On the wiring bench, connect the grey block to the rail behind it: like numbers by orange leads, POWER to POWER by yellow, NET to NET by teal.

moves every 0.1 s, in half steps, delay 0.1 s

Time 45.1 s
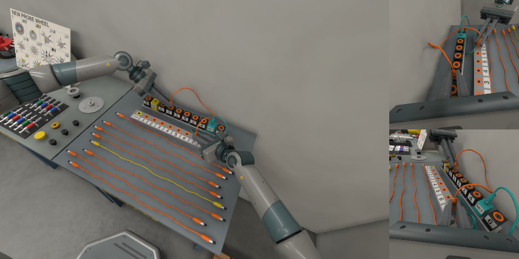C552 R515659365451550571582500557013e571614235 L485650402570570487482500402013e368600362

L497494499502500499509
hold
L496500497
R499496498 L496498497
R505480491 L491478500
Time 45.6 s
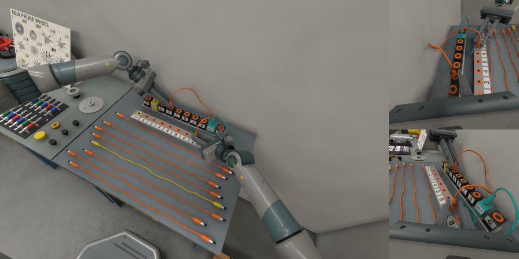C552 R515658365451550571582500557025e571614235 L485649402570570487482500402022e367600362

R511458481 L481454502
R517426474497498495500 L471426500501500506500
R519400471493496490500 L463410497504502514500
R518382476486494484500 L465406497508504523500
R516378482482492480500 L466412494510504531500
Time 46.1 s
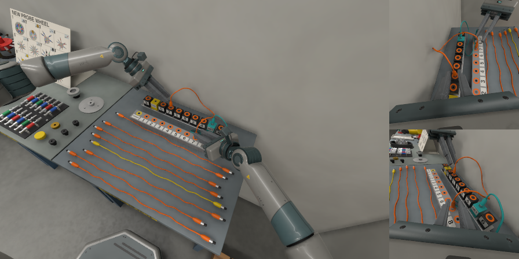C552 R518648362451552570582499558025e575607232 L481639403568572487482500402022e364593363

R515388484477490475500 L467426491512506534500
R517406481476490474500 L461440492513506538505
R521432475474490473500 L449460491514508540500
R527458468473490471500 L440476491513508542500
R532482460473490471500 L431494490514508544500
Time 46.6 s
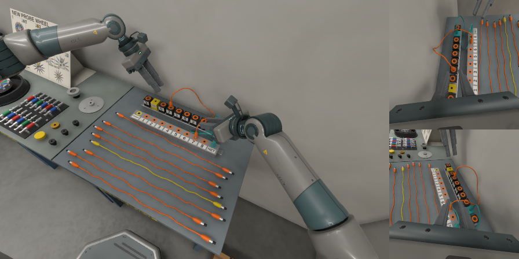C552 R522627358458570558577495563025e579590239 L473625402549587492477504403027e365576366

R535502457472488469500 L428506492514506544500
R538512453472488469500e498456528 L421514493517506545500
R540516454472488469500 L421516493517508545500
R542516454472490469500 L419516492515508546500
R541514452471490467500e495480522 L421514491515508546500e518468500
